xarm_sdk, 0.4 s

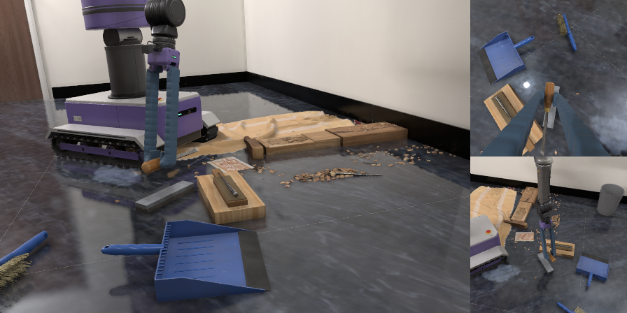R 550 -455 143, 1 -24 -97, -100 1 -2, 30. Camera 1318 -1278 472, -51 81 -29, 86 51 -6
arm.set_servo_cartesian([549.7, -454.6, 142.6, -179.0, -13.7, -91.0])
arm.set_gripper_position(133)

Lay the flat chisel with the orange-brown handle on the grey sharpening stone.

arm.set_servo_cartesian([525.5, -494.2, 100.3, -180.1, -14.1, -95.0])
arm.set_gripper_position(0)
